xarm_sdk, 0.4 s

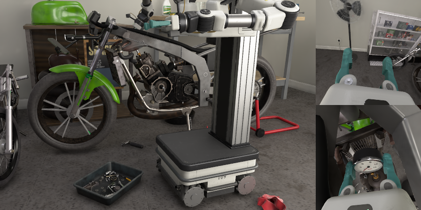R 237 -627 777, 60 -12 -79, -13 -99 6, 65. L 428 336 877, 99 -10 -7, -11 -99 -12, 72. Camera 767 1321 910, -34 -90 -29, -94 35 1
right.set_servo_cartesian([236.9, -626.5, 777.0, 175.9, -37.4, -4.7])
right.set_gripper_position(769)
left.set_servo_cartesian([427.8, 335.6, 876.8, -120.3, -82.1, -65.6])
left.set_gripper_position(850)

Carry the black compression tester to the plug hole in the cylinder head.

right.set_servo_cartesian([237.1, -626.9, 777.6, 180.6, -37.1, -0.8])
right.set_gripper_position(655)
left.set_servo_cartesian([427.9, 335.6, 876.7, -120.3, -82.1, -65.6])
